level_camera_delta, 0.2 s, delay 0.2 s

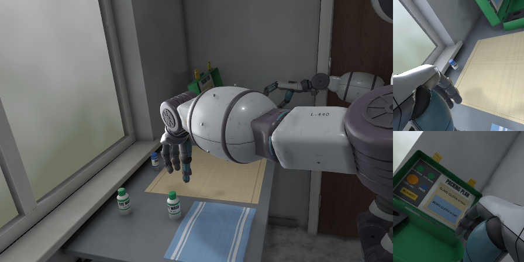R 349 445 1452, -57 79 24, -72 -62 31, 55, tips 21 20 153, 30 96 155, 6 96 154. L -90 429 781, 0 100 0, 48 0 -88, 57, tips 22 -19 153, 30 -97 155, 6 -97 155. Base. Camera 560, -3 36 93, 100 9 0

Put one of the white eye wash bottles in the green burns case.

R500500500500500500501t500500500i500500500m500500500 L475520452500502500501t500500500i500500500m500500500
